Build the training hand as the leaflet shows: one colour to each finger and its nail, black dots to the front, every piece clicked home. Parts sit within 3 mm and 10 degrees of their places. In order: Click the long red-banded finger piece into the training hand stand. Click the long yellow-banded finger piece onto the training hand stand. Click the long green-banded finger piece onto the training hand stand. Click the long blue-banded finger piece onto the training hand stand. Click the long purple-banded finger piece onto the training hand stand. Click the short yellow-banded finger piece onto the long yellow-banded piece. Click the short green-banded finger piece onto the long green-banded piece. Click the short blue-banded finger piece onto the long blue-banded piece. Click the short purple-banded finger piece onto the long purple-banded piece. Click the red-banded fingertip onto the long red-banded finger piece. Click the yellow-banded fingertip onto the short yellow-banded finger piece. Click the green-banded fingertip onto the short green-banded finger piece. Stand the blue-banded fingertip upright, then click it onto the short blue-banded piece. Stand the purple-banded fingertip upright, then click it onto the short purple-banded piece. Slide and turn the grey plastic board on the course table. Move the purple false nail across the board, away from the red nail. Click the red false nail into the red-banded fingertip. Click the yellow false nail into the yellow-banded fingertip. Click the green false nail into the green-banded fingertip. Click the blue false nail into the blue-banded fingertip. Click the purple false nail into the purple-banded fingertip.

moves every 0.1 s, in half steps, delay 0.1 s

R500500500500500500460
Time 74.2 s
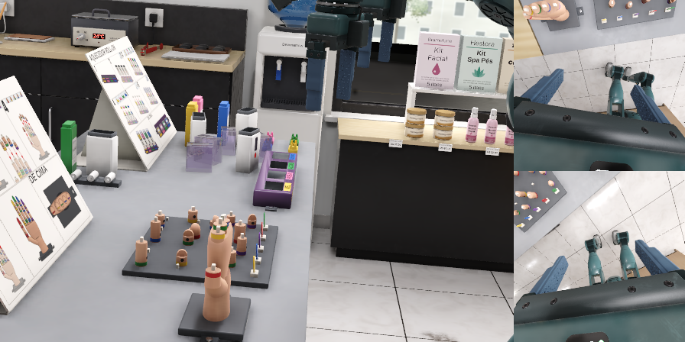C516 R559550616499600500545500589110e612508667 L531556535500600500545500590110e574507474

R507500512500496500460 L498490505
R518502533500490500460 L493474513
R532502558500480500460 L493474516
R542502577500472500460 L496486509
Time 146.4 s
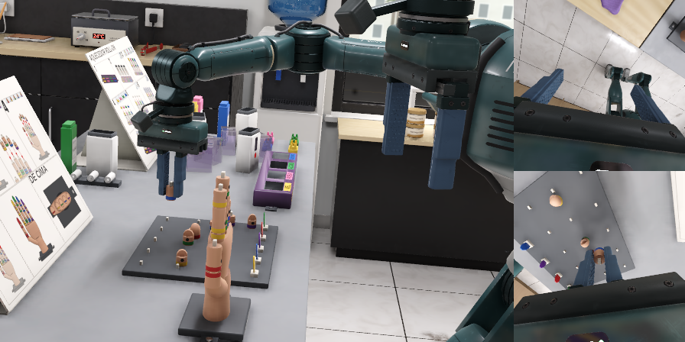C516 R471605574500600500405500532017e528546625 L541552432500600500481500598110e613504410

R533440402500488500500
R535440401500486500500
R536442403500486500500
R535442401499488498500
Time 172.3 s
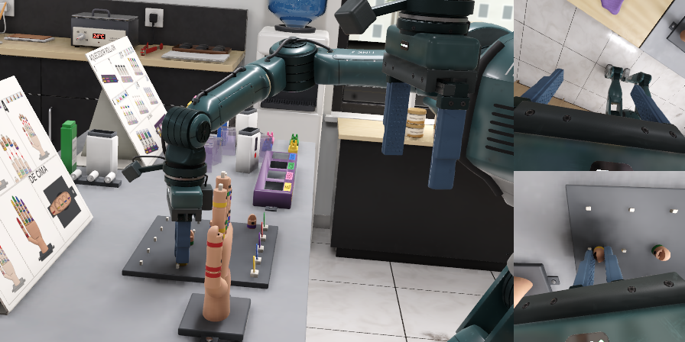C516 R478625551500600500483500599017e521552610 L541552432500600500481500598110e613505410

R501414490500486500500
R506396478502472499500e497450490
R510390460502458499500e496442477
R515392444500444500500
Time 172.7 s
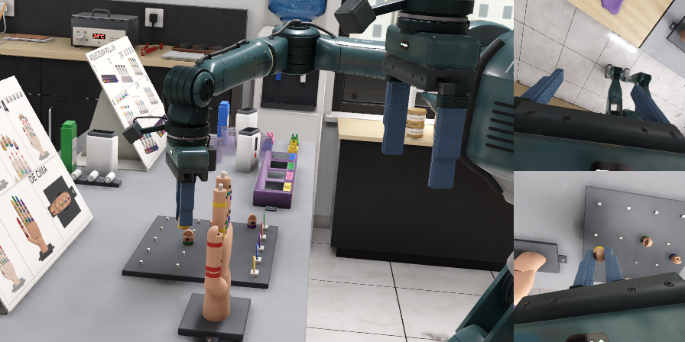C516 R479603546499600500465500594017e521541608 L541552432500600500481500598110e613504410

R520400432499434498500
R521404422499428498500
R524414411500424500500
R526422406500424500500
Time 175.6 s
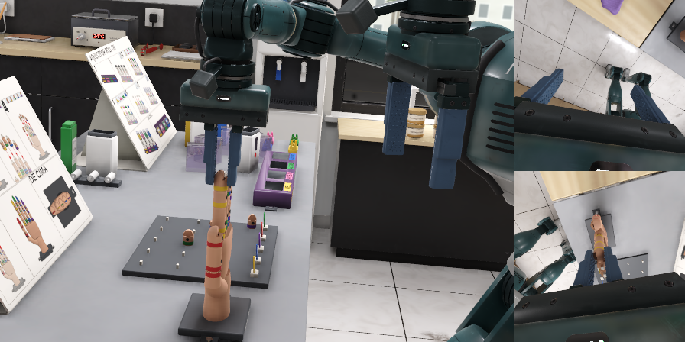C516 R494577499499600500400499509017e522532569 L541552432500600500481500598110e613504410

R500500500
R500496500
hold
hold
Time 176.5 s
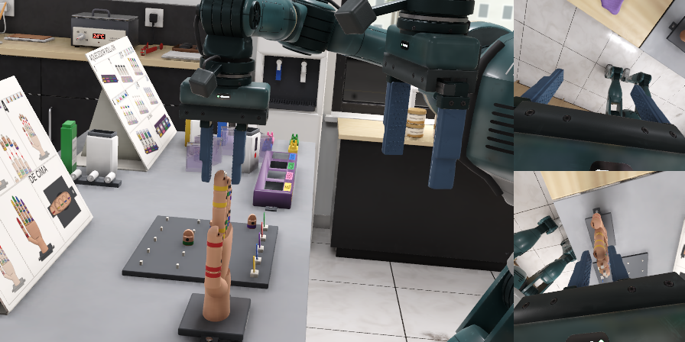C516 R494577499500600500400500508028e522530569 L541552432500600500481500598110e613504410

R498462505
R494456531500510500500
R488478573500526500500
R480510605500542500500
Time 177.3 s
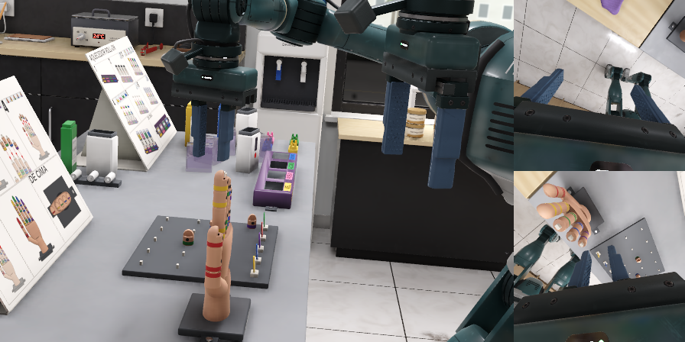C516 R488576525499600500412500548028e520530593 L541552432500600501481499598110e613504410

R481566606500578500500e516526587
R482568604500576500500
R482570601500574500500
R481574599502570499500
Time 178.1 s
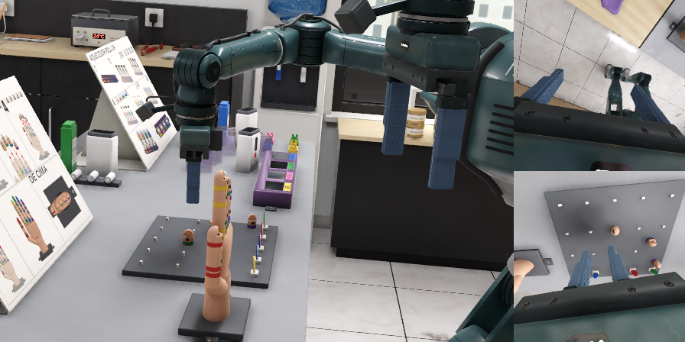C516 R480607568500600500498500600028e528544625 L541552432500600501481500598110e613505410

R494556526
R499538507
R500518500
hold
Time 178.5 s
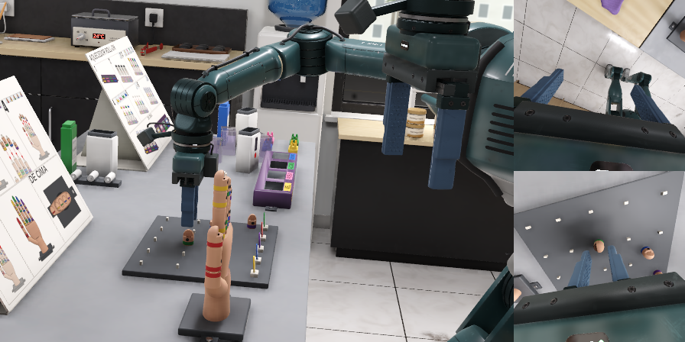C516 R478619575500600500508500600028e530548628 L541552432500600500481500598110e613505410

hold
R500516500
R499534498
R500540500
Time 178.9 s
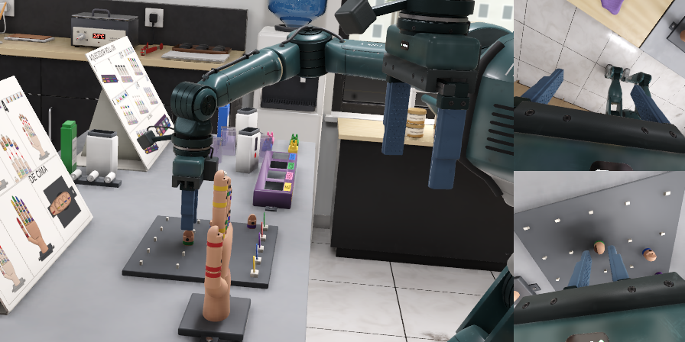C516 R478621575499600500508500600028e530548628 L541552432500600500481500598110e613505410

R500532500
R500518500
hold
hold
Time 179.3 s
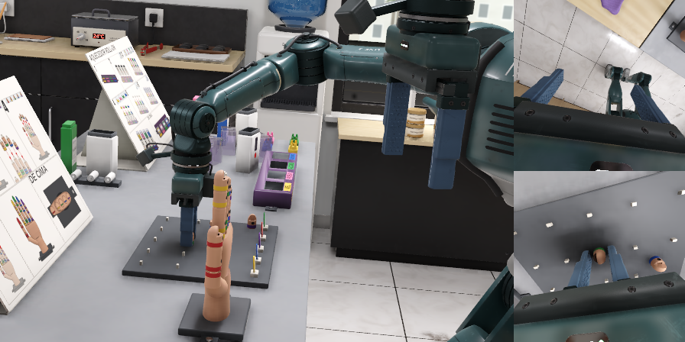C516 R478628575500600500508500600028e529552627 L541552432500600500481500598110e613505410

hold
R500500500500502500472
hold
hold
hold
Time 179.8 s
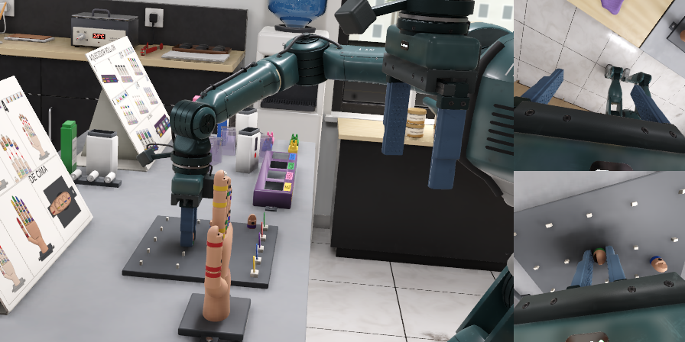C516 R478628575500600500509500600019e529552627 L541552432500600500481500598110e613505410

hold
hold
R501486497
R501462493499498498500
R503436473500490500500
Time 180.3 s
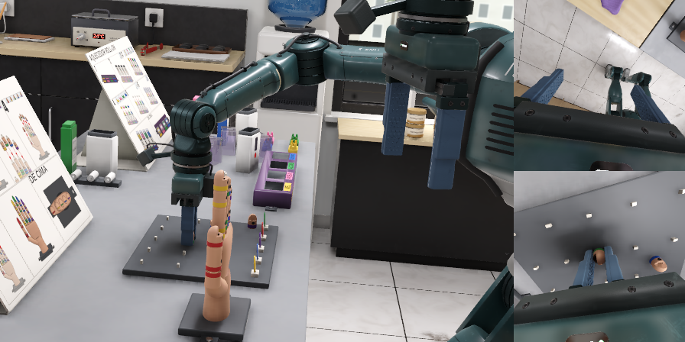C516 R478626575500600500509500600018e529552627 L541552432500600500481500598110e613505410

R509418450500474500500e489460481
R513408429500458500500
R517406418499448498500
R518410412499438498500
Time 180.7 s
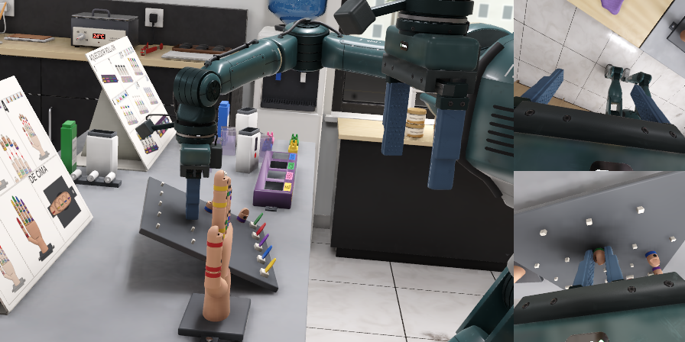C516 R481610564500600500486500599018e527545623 L541552432500600500481500598110e613505410

R517416411500432500500
R518416408500428500500
R520428407499426498500e481466433
R518432408499426498500e485462426
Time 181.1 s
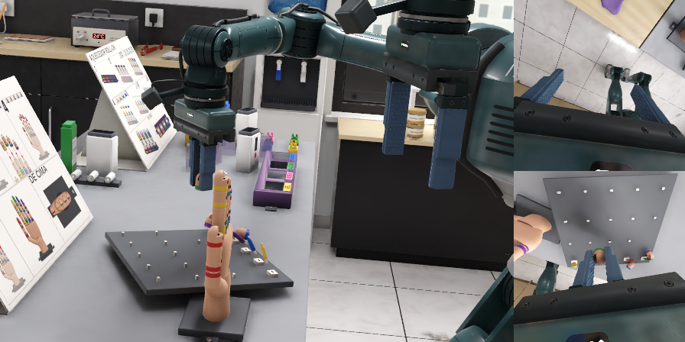C516 R485591544500600500440500580018e523538612 L541552432500600500481500598110e613505410

R519428405500426500500
R520428404500430500500
R520432404498436501500
R520438407497444499500
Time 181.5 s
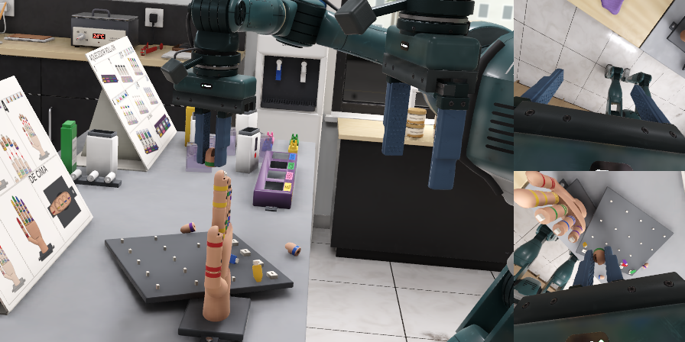C516 R490576524500600501408500538018e520530595 L541552432500600500481500598110e613504410

R518448412500456500500
R513468429500472500500
R511490449500486500500e509490450
R504502470498494501500
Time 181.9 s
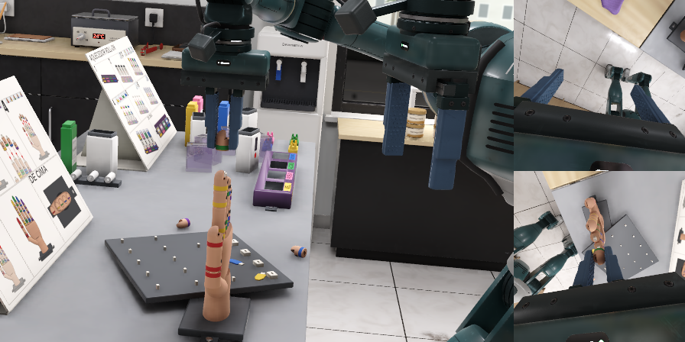C516 R494567507501600500401501511018e521526577 L541552431500600500481500598110e613504410

R502504487
hold
hold
hold
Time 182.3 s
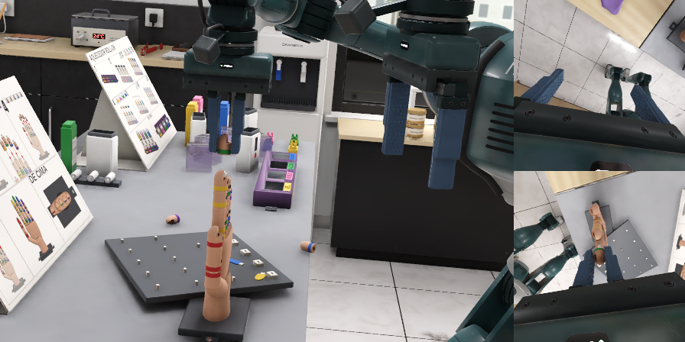C516 R494568505500600500400500509018e522526573 L541552432500600500481500598110e613504410

hold
hold
hold
hold
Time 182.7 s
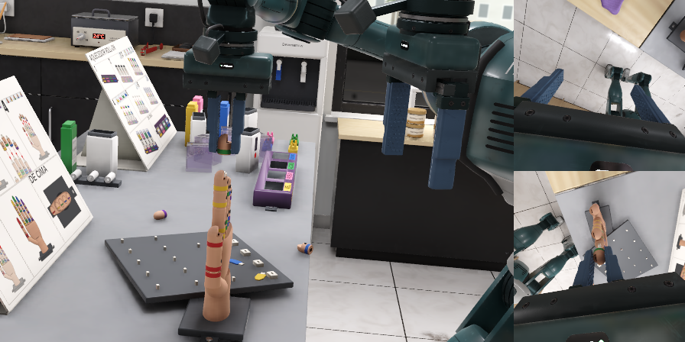C516 R494568505500600500400500509018e522526574 L541552432500600500481500598110e613504410

hold
hold
hold
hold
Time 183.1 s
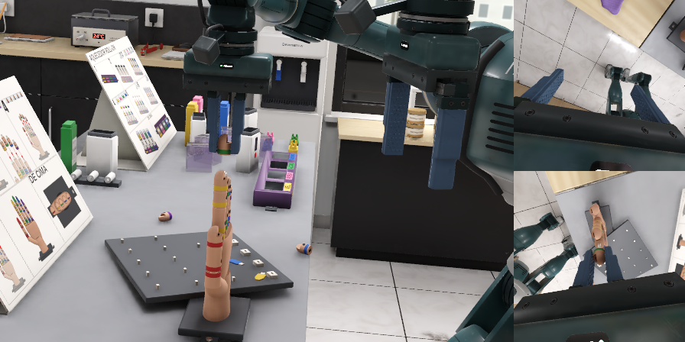C516 R494568505500600500400500509018e522526574 L541552432500600500481500598110e613504410

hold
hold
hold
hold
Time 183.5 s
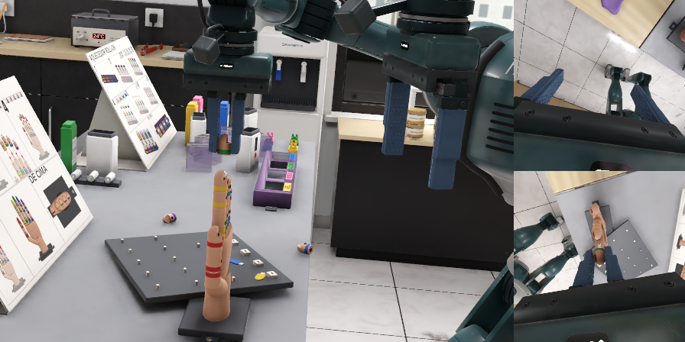C516 R494568505500600500400500509018e522526574 L541552432500600500481500598110e613504410

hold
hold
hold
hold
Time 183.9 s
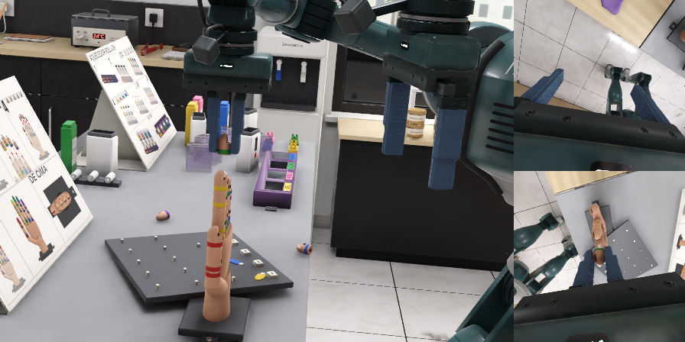C516 R494568505500600500400500509018e522526574 L541552432500600500481500598110e613504410

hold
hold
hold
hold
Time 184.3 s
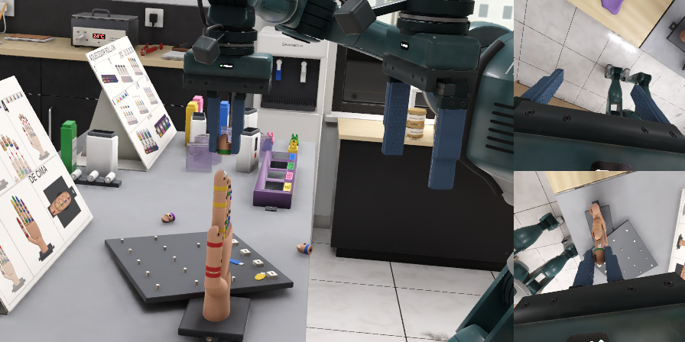C516 R494568505500600500400500509018e522526574 L541552432500600500481500598110e613504410

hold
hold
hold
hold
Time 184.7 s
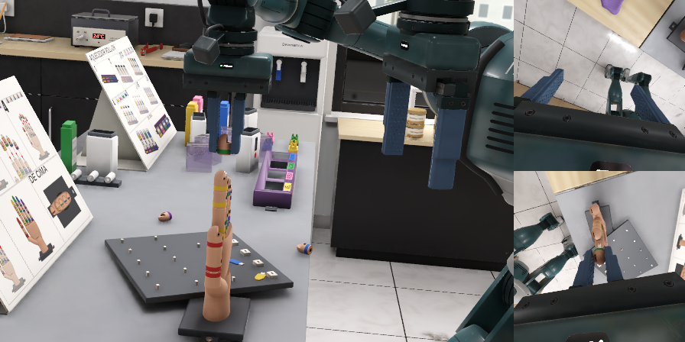C516 R494568505500600500400500509018e522526574 L541552432500600500481500598110e613504410

R498518501504500500500
R498532501506498503500
R500532500
R500520500
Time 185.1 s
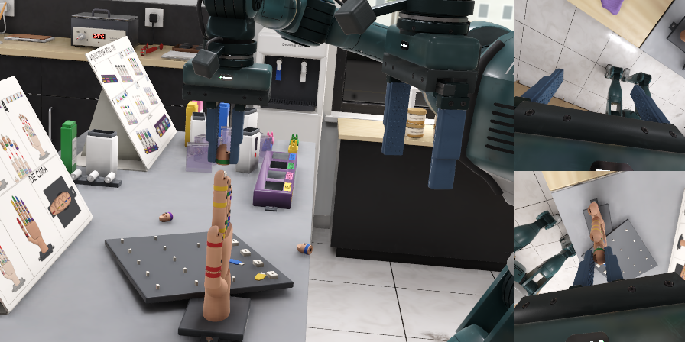C516 R494572505499600503400498508018e522527573 L541552432500600500481500598110e613504410

R501512502
R500512500
R500514500
R500516500502500499500
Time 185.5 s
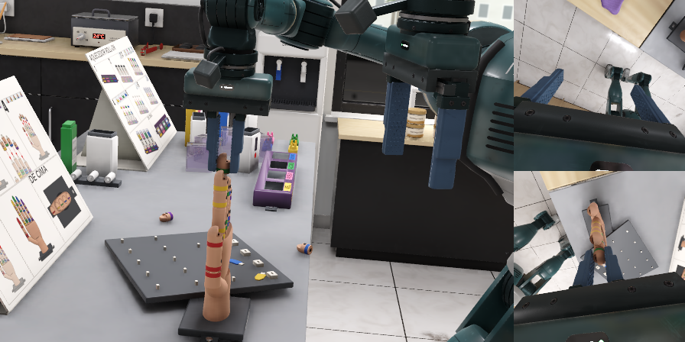C516 R494574505498600502400498508018e521529573 L541552432500600500481500598110e613504410

R498520501
R498522501
R498522501
hold
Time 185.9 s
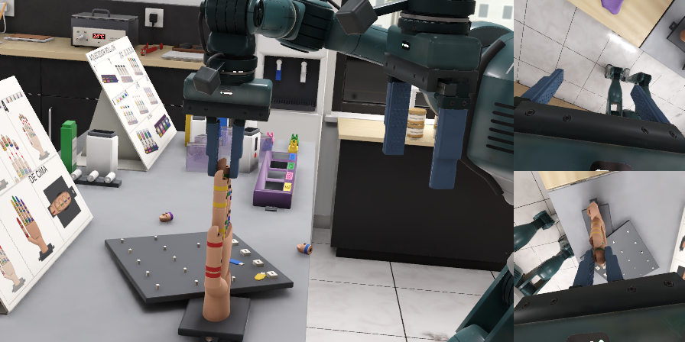C516 R494576505499600503400498508018e521530573 L541552432500600500481500598110e613504410

R498510501
R498506501
R500500500
R500498500
R498496501
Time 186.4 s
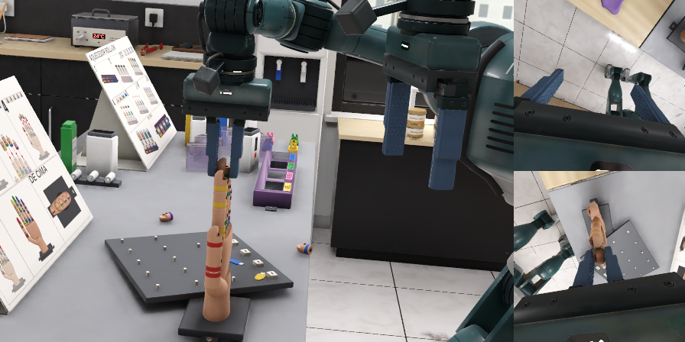C516 R494576505499600503400499508018e521530573 L541552432500600500481500598110e613504410

hold
hold
R500500500
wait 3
R500500500500500500510
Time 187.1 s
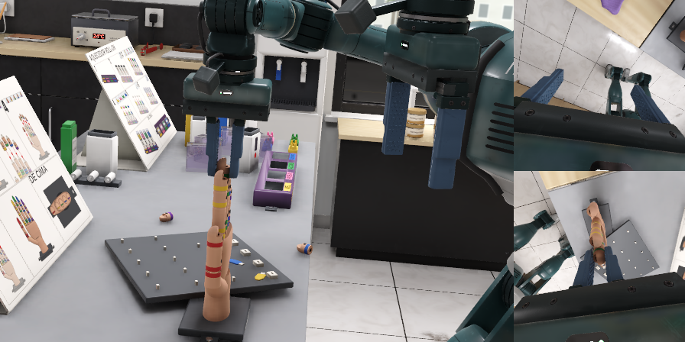C516 R494576505499600503400499508018e521530573 L541552432500600500481500598110e613504410

R500500500500500500509
hold
hold
R500490500
R500462500
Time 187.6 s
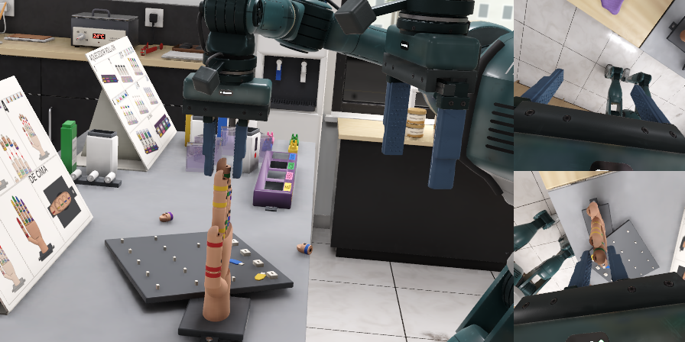C516 R494576505499600503400499509027e521530573 L541552432500600500481500598110e613504410

R498444513500508500500
R498450547500524500500
R498474579500544500500
R497504598500566500500e498496599
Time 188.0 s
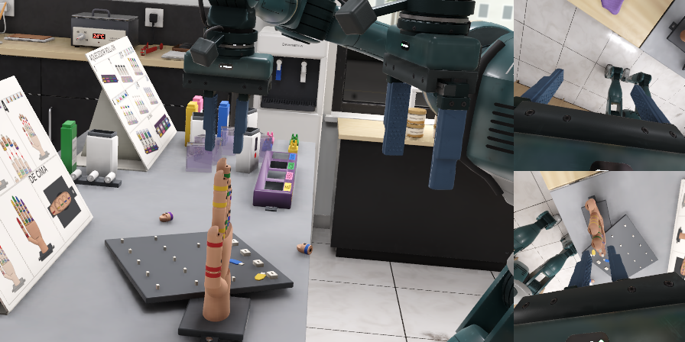C516 R494567509499600503401499516027e522526576 L541552431500600501481499598110e613504410

R496528600500582500500e500504600
R496538593500588500500e504510591
R498540583500586500500e509514582
R498540576500586500500e511516574
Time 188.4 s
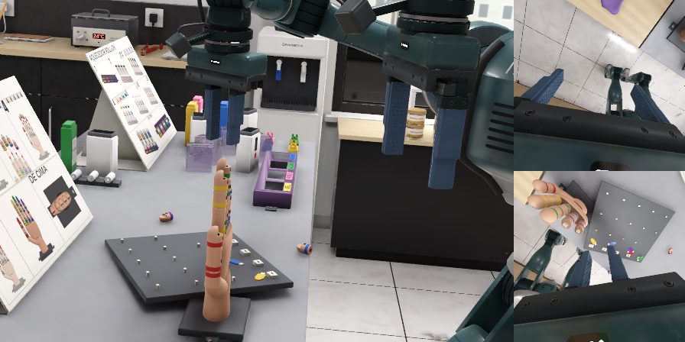C516 R493571529500600502425498566027e521526597 L541552432500600501481499598110e613504410

R498540572500588500500e514516567
R497540570500588500500e517514564
R498540567500588500500e519514560
R498540567500588500500e520516557
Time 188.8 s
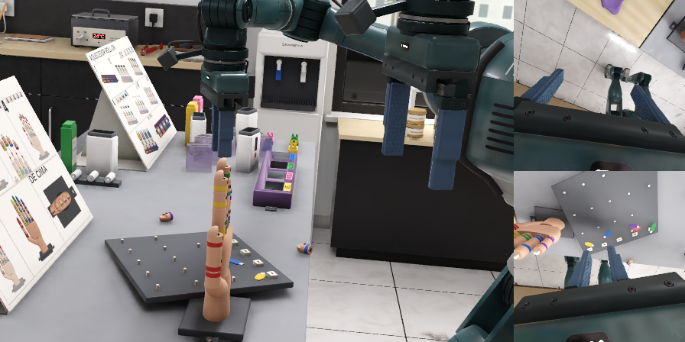C516 R492579545501600501480499598027e524530612 L541552432500600501481499598110e613504410

R497540565501586502500e524514555
R497540565501588502500
R497542565500588500500
R497544565500586500500
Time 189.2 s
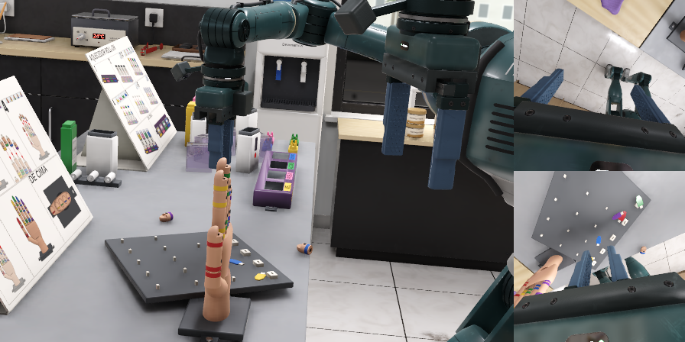C516 R491588559501600500543500590027e529533624 L541552432500600501481499598110e613505410

R498548567503586501500
R497550570503588501500e528518542
R497554573501588502500e533514543
R498560579501588502500
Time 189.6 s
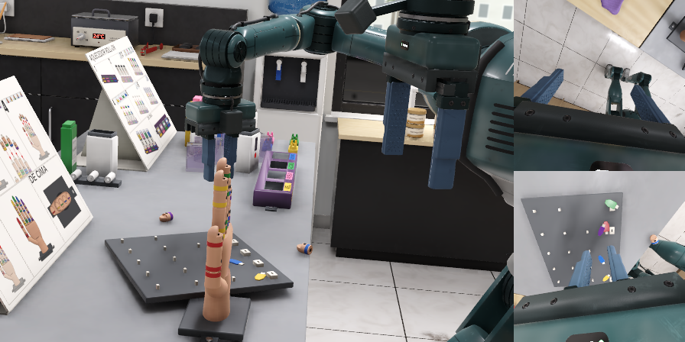C516 R490598574501600500589499546027e535538634 L541552432500600501481500598110e613504410

R498564579503582501500
R498564574502570499500
R497560561500552500500
R498550542501528502500
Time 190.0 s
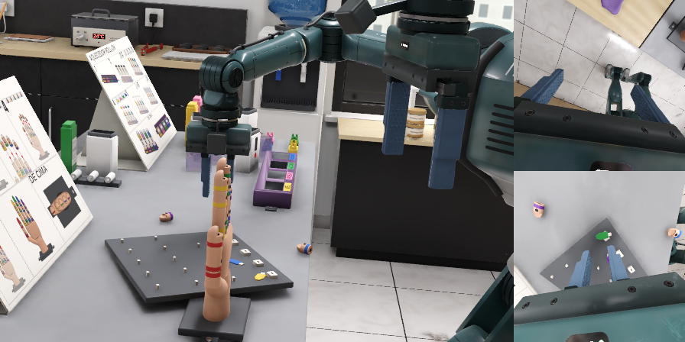C516 R489611590501600500599499488027e542543642 L541552432500600500481500598110e613505410

R499538523501512502500
hold
hold
R500500500
